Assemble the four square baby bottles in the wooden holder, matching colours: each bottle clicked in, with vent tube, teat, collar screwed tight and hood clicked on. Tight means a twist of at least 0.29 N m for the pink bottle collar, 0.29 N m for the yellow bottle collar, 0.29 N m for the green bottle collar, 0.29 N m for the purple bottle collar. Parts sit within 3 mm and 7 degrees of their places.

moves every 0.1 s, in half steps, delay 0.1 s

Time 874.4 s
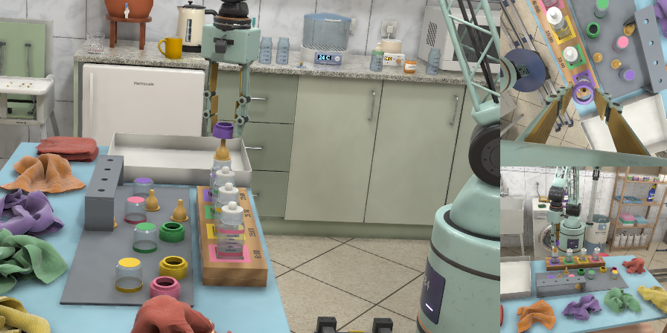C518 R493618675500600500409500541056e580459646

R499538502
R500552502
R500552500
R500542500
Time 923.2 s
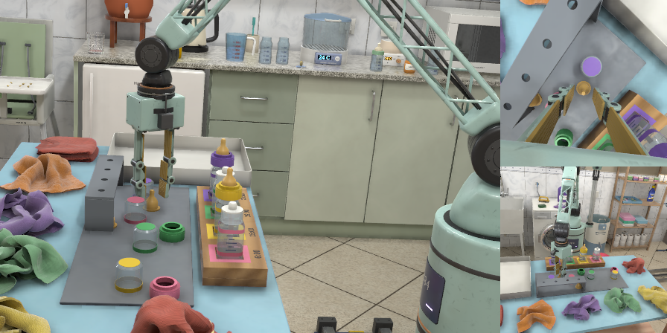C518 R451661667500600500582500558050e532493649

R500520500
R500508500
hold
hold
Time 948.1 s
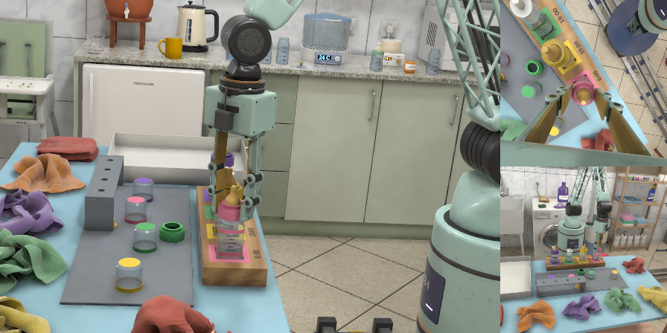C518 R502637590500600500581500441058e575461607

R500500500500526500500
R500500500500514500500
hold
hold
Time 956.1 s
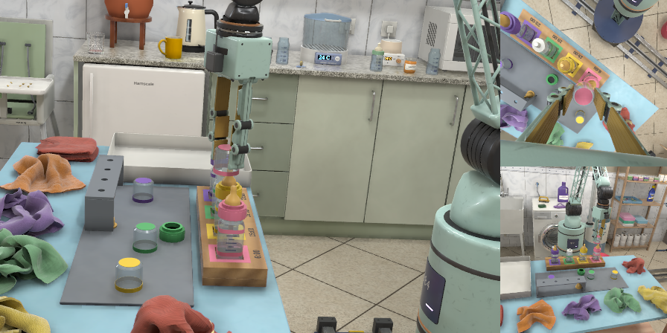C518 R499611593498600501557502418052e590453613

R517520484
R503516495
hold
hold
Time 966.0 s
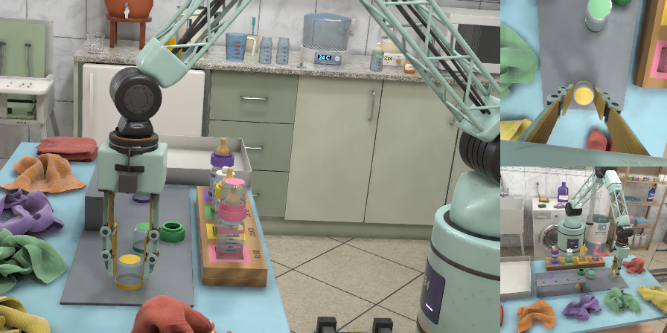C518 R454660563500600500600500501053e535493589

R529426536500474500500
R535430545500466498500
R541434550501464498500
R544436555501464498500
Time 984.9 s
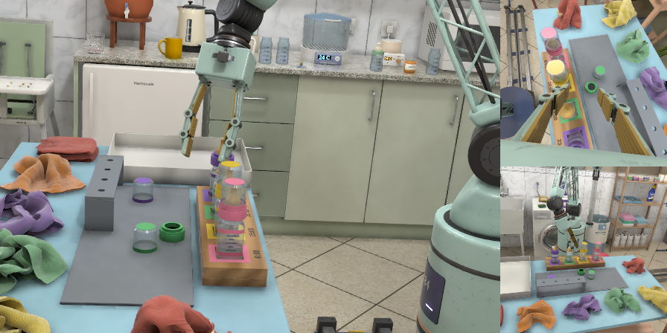C518 R483625638485589457404497527076e573463650

R456564463534486496500
R459566465534486496500
R463570468534486496500
R468570471532486494500
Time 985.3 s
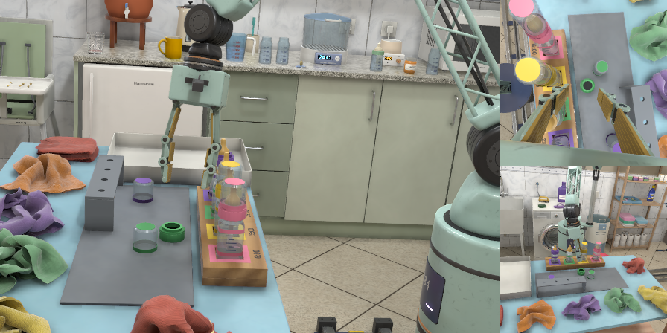C518 R473639630493598479401496514076e560468638

R472570476529486493500
R479566482525488494500
R489552488516492498500
R497534497508496500500
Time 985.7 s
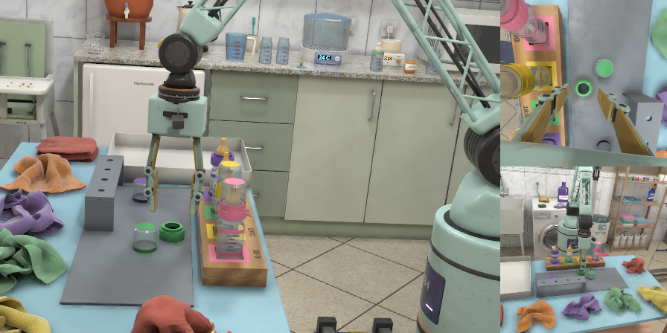C518 R468653625500600498400501504076e546478627

R500516500
R500506500
hold
hold
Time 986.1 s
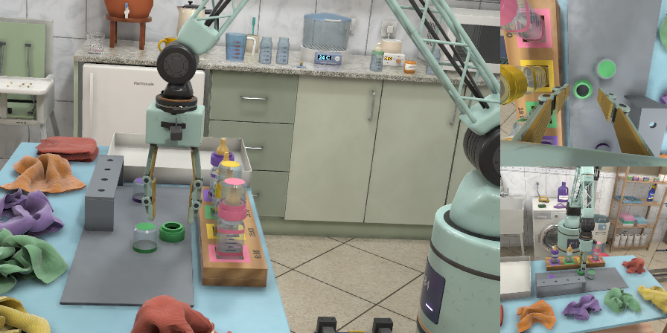C518 R468656625500600500400500503076e542481625

R502510501
R505522503
R504536501
R502542500
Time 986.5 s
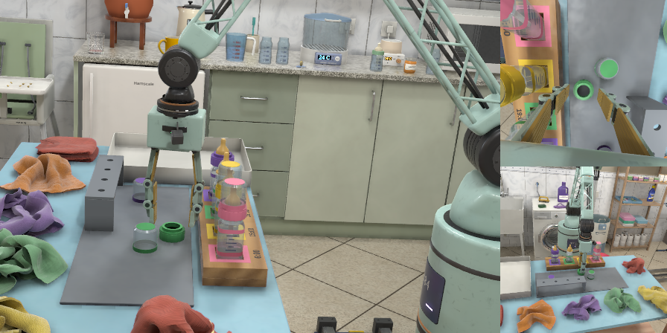C518 R468659625500600500400500503076e542481625

R500538500
R500524500
R500508500
hold
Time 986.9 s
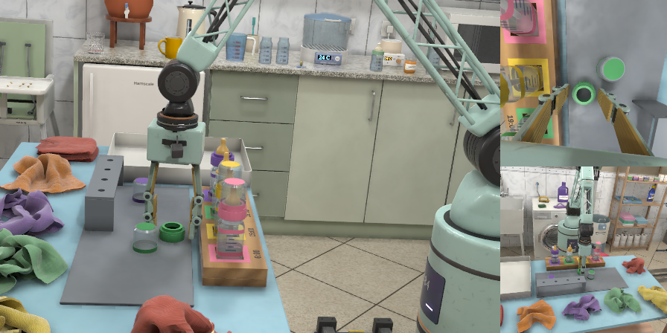C518 R468666625500600500400500503076e537485625

hold
R500500500500500500474
R500502500
hold
hold
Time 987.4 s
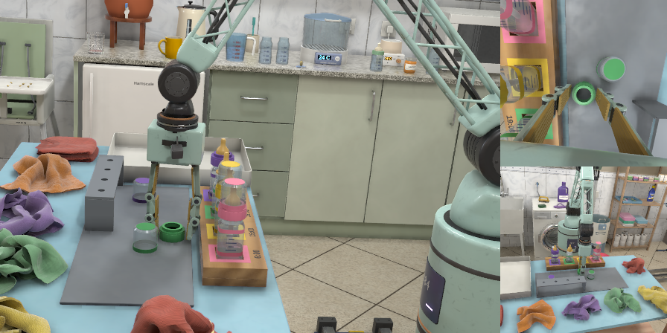C518 R468666625500600500400500503060e537486625

hold
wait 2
R500500500500500500490
hold
hold
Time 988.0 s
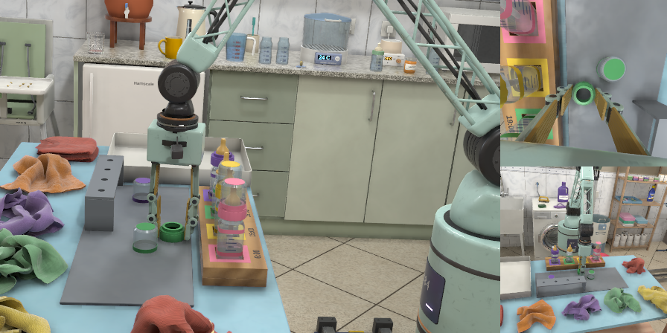C518 R468666625500600500400500503058e537486625

hold
hold
R500488500
R500474500
R500448502
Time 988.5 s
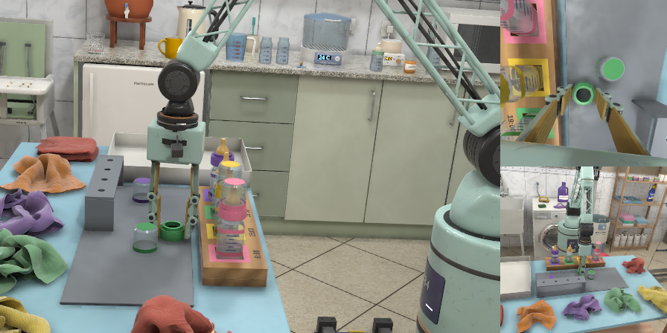C518 R468665625500600500400500503057e537485625

R500428502500496500500
R505418503500484500500
R505420505500474500500
R510422508500468498500
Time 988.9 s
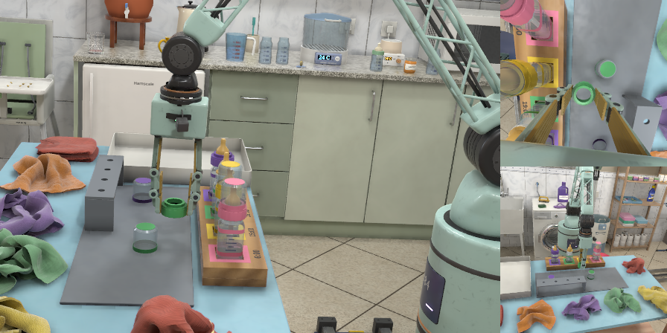C518 R469649626499600500400499495057e546477625

R517426512500466498500
R523430517501464498500
R527430520501464498500
R532434523500466498500
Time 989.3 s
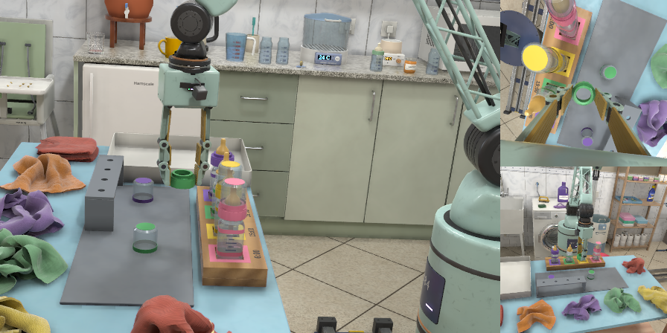C518 R473633629499600500405499469057e559469626

R538438528500466498500
R543444533501466498500
R548450536501464498500
R551460541501464498500
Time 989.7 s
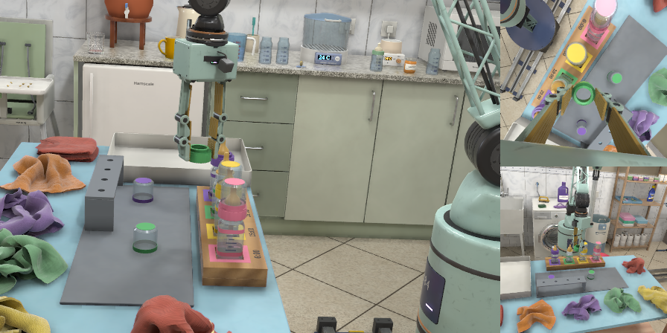C518 R482620635499600500417499445057e572461629

R553468543501466498500
R553484541501470496500
R548500536501476496500
R532516523501484498500
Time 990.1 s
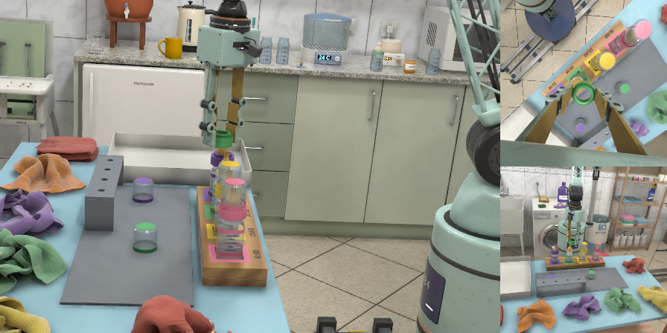C518 R493614644499600499433498426057e584456632

R515520513
R505514505
R500506502501500498500
R500500498
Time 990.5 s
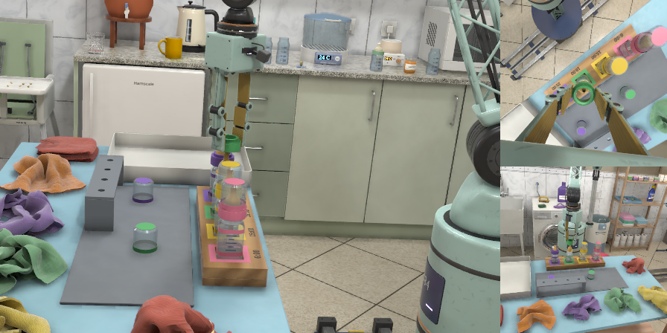C518 R497617646500600499436499423057e585455634

hold
R500502500
R500510500
R498522500
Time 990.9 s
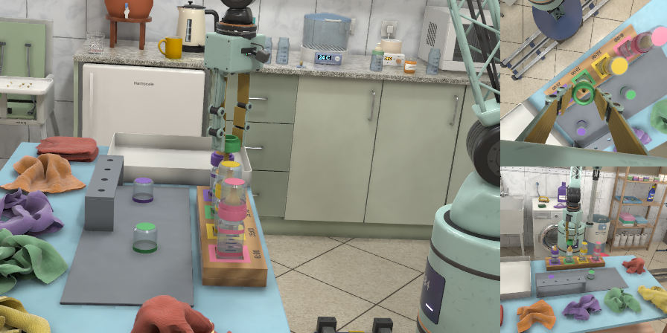C518 R496618646500600500437500423057e585455633

R498540500
R498552500
R498550499
R500542500
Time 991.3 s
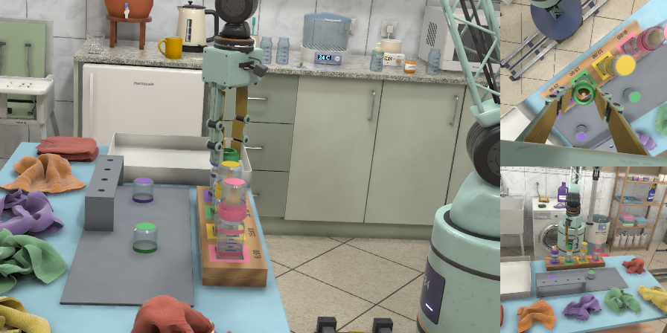C518 R496627646501600499437500423057e579458634

R502532500
R500524500
R500518500
R500514500
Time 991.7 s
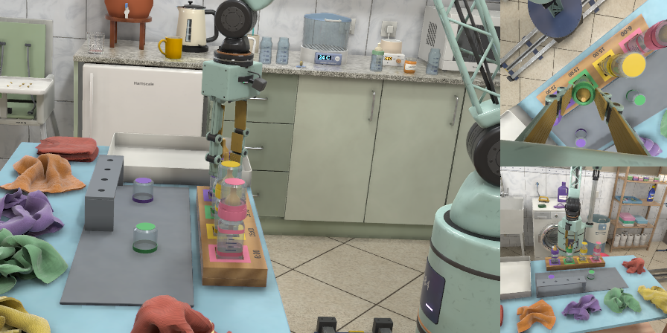C518 R496634646500600500437500423057e574461635

R502508500
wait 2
R500508500
R500510500500504500500
R500510498500526500500
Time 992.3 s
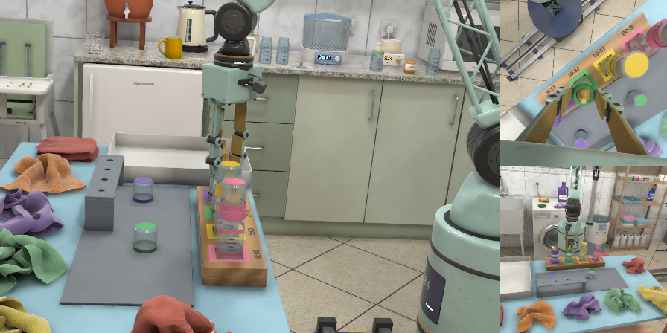C518 R496635646500600500436500423057e573461635

R500510498500550500500
R500510500500566500500
R500510500500578500500
R500510500500582500500
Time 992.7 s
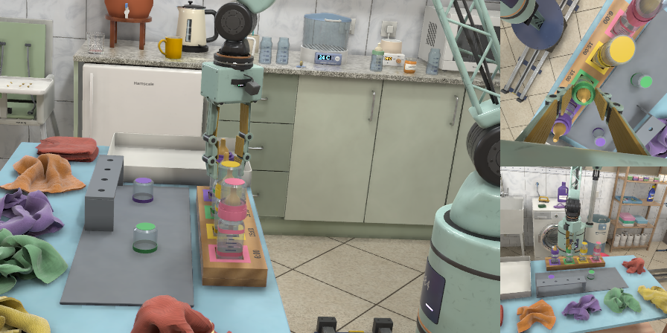C518 R496635646500600500411500453057e573461635

R500510500500582500500
R500510500500584500500
R502510500500584500500
R502510500500582500500
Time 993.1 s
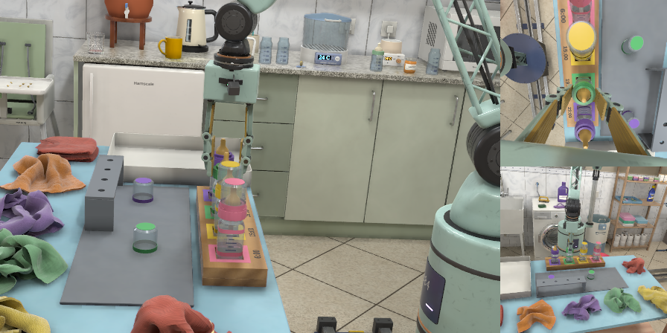C518 R496635646500600500401500515057e573461635

R500510500500582500500
R500508500500584500500
R502508500500584500500
R502508500500582500500
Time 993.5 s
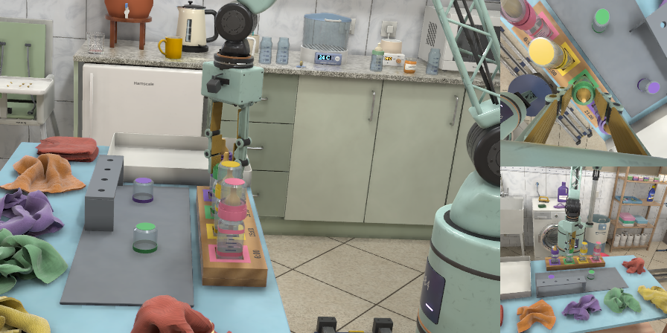C518 R496635646500600500429500570057e573461635

R502508500500582500500
R502508500500582500500
R502508500500582500500
R502508500500584500500
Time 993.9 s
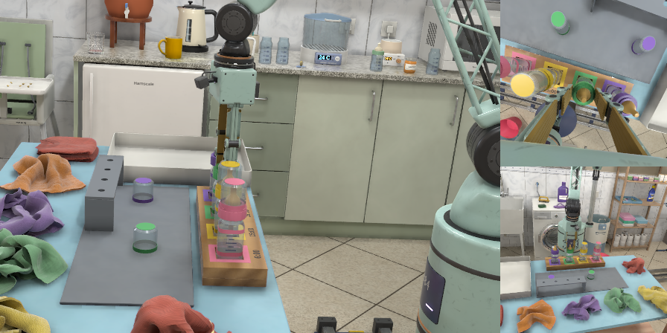C518 R496635646500600500482500598057e573461635

R502508500500584500500
R502508500498582500500
R501506498498582499500
R501506498500582498500
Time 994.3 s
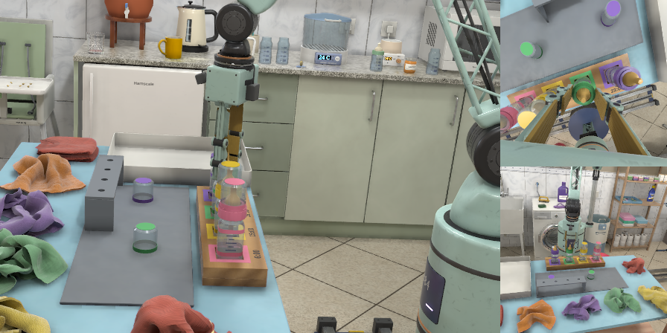C518 R496635646499600500543500590057e573461635

R501506498498582500500
R502506500498584500500
R501506498498584499500
R501506498498582500500
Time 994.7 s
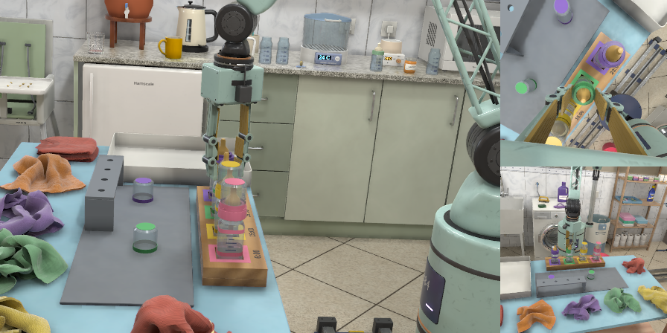C518 R496635646500600500588500547057e572461635

R501506498498582500500
R501506498498584500500
R501506498498584500500
R500504498500582500500
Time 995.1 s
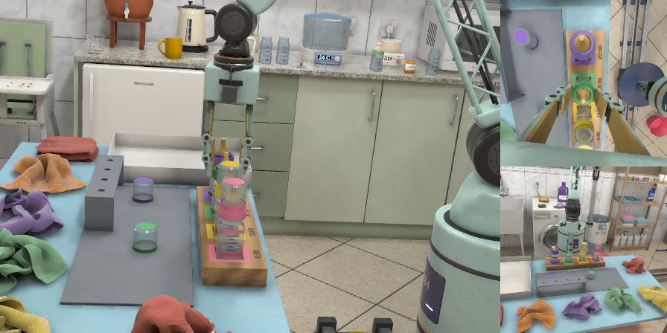C518 R496635646500600500599500487057e572461635

R500504498500582500500
R501504498498584500500
R501504498498582500500
R500504498500582500500
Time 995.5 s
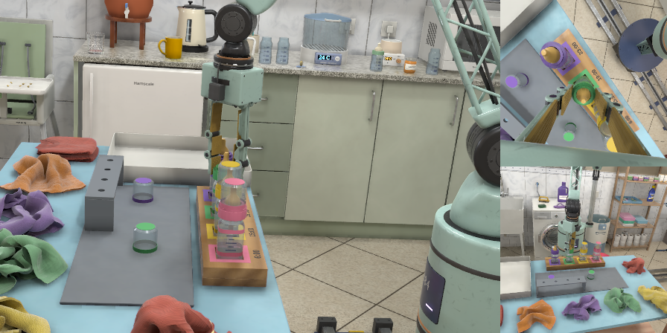C518 R496635646500600500573500431057e572461635

R500504498500584500500
R500504498498578500500
R500504498498568500500
R500504498500548500500
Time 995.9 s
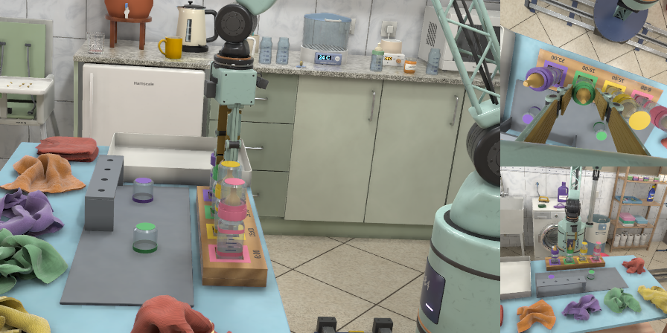C518 R496636646500600500522500402057e572461635

R500504498500522500500
hold
hold
R500502498500502500511
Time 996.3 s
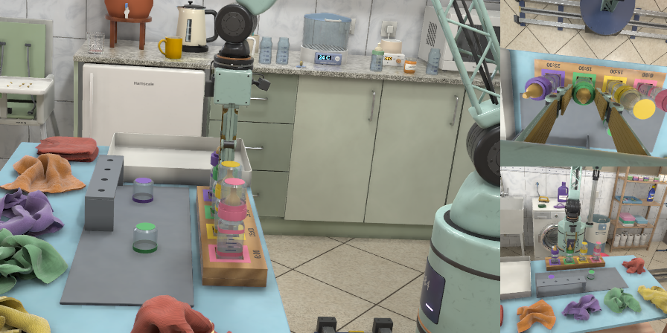C518 R496636646500600500507500400057e572461635

hold
hold
hold
hold
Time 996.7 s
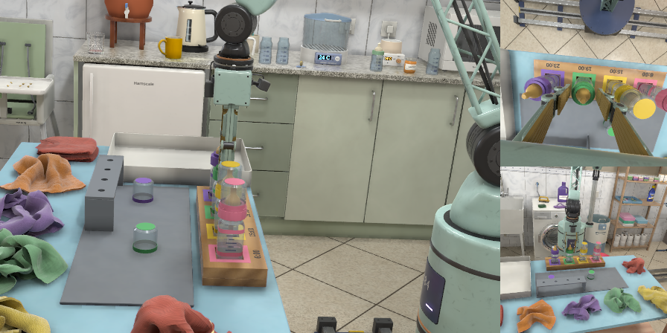C518 R496636646500600500506500400069e572462635

hold
R500500500500496500500
R500500500500476500500
R500500500500454500500
R500500500500436500500
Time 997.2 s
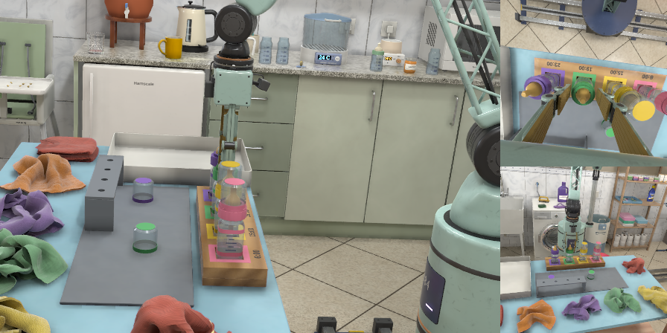C518 R496636646500600500513500401069e572461635

R500500500500424500500
R500500500500420500500
R500500500500420500500
R500500500500422500500
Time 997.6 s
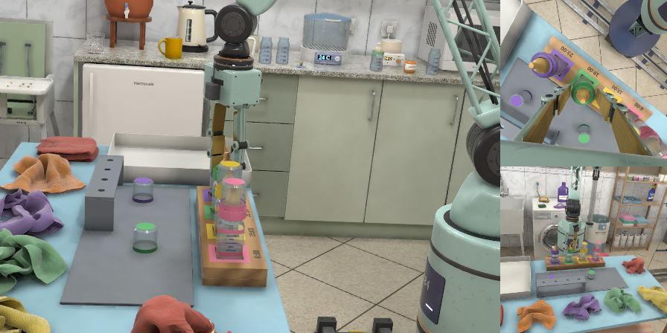C518 R496636646500600500563500422069e572461635

R500500500500422500500
R500500500500420500500
R500500500500420500500
R500500500500422500500
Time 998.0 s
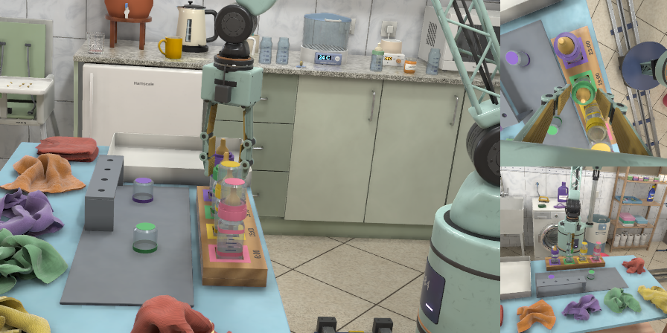C518 R496636646500600500596500472069e572461635

R500500500500422500500
R500500500500422500500
R500500502500420500500
R500500502500420500500
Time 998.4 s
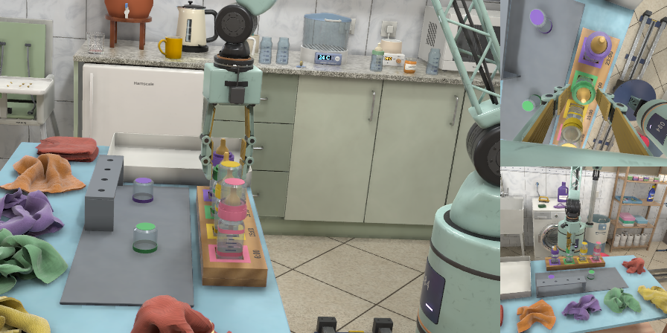C518 R496636646500600500595500532069e572461635

R500502500500422500500
R500502498500422500500
R500500500500420500500
R500498500500424500500
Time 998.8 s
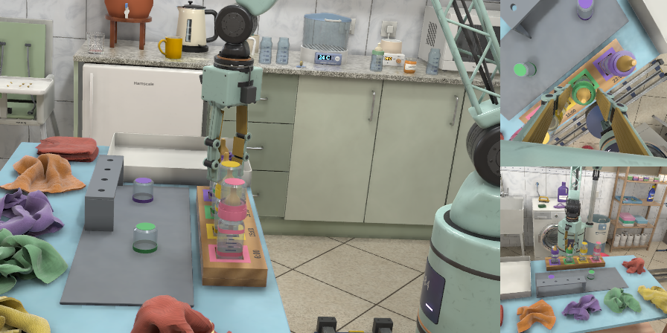C518 R496636646500600500559500580069e572462635

R500500500500434500500
R500500500500448500500
R500500500500472500500
hold
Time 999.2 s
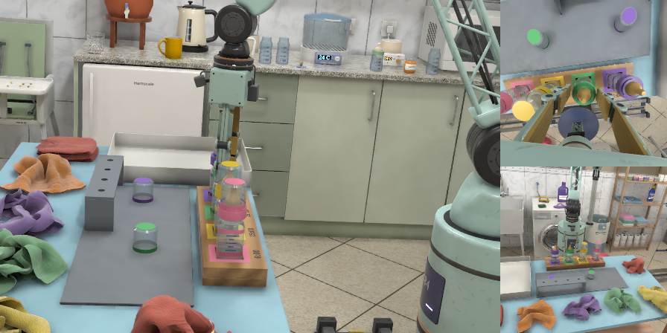C518 R496636646500600499513501599069e572462635

hold
R500500500500502500486
hold
hold
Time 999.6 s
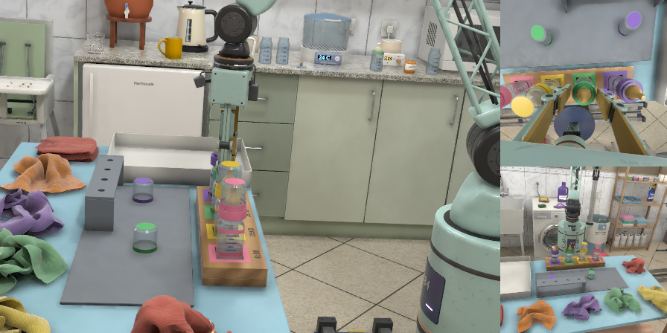C518 R496636646500600499510501600069e572462635

hold
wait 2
R500502500500500500497
hold
R500504498500506500500
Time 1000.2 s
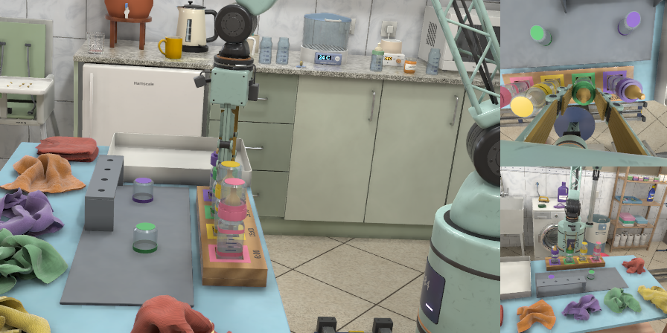C518 R496636646500600500510500600057e572462635

R500504498500528500500
R500504498500550500500
R500504500500568500500
R500504500500578500500
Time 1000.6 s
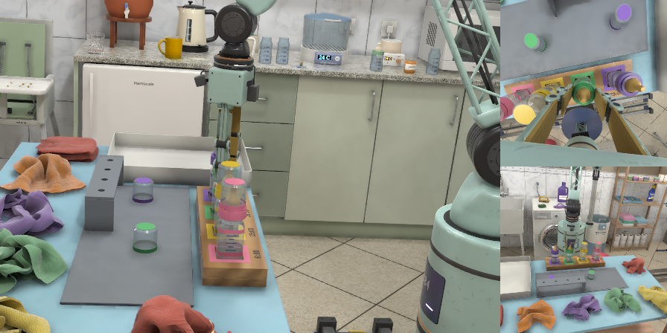C518 R496636646500600500529500596057e572461635

R500504500500580500500
R500504498500580500500
R500504498500582500500
R500504500500582500500
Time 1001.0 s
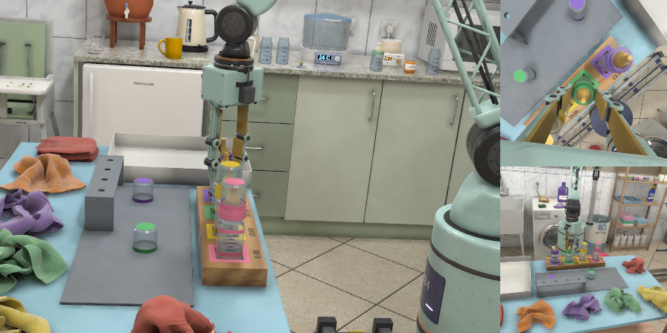C518 R496636646500600500577500563057e572461635

R500504500500580500500
R500502500498580499500
R500502500498580500500
R500502500500580500500
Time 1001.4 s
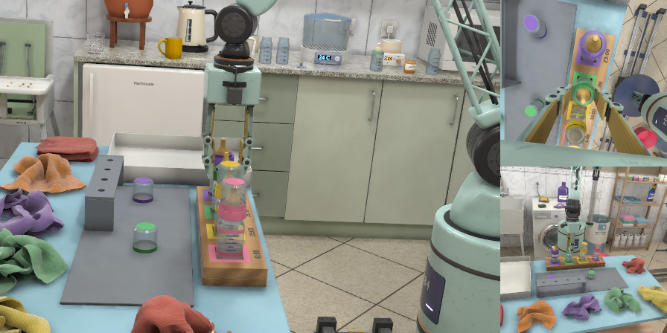C518 R496636646500600500600500507057e572462635

R500502500500580500500
R500502500500580500500
R502502500500578500500
R502502500500572498500
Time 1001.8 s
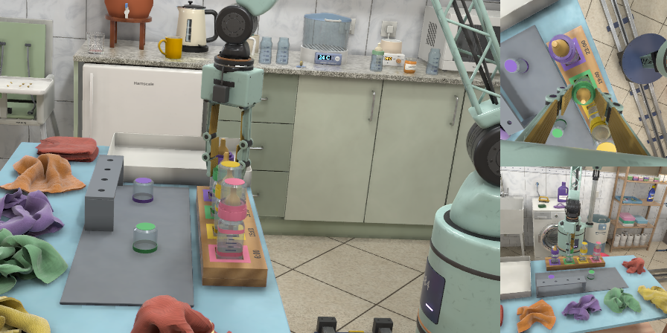C518 R496636646499600500586500449057e572462635

R502502500500558500500
R502502500500542500500
R502500500500522500500
hold
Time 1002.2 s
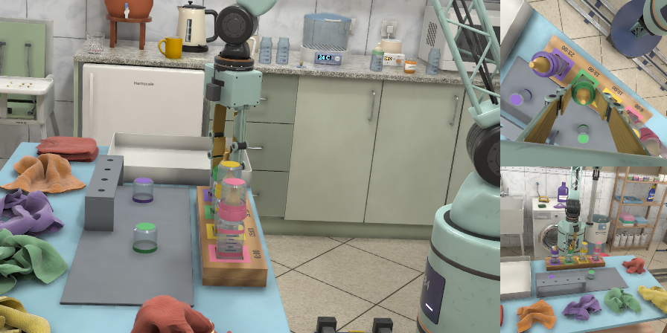C518 R496636646499600500556501417059e572462635

R500500500500502498495
hold
hold
R502500500498502500500
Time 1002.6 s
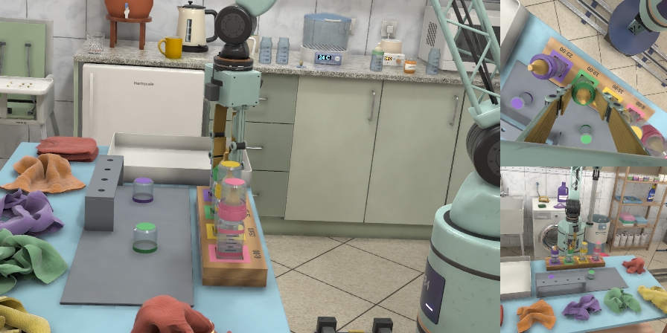C518 R496636646500600500554500416058e571462635

hold
hold
R500502498
R500504498500506498500
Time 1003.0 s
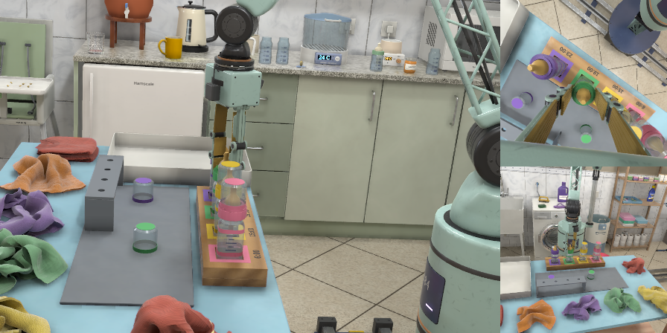C518 R496636646499600500554500416058e572462635

R500504500500526498500
R502504500498548500500
R502502500498556500500
R502502500500550500500
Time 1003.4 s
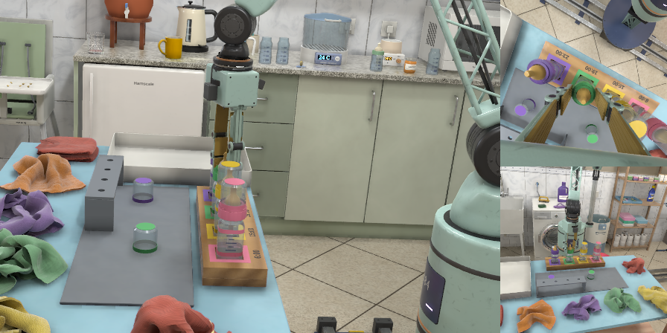C518 R496637646500600500539500408059e571462635

R500502498500530500500
hold
hold
R500500500500504498513
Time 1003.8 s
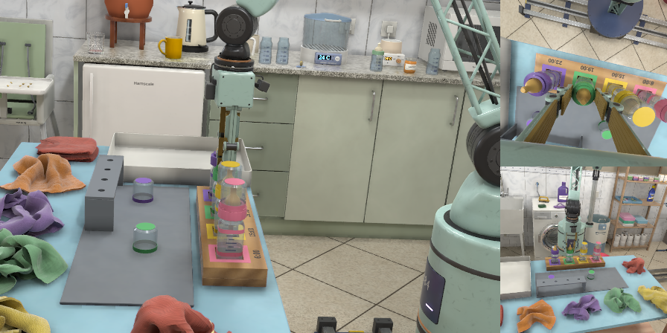C518 R496637646499600500518500402057e572462635

hold
hold
hold
hold
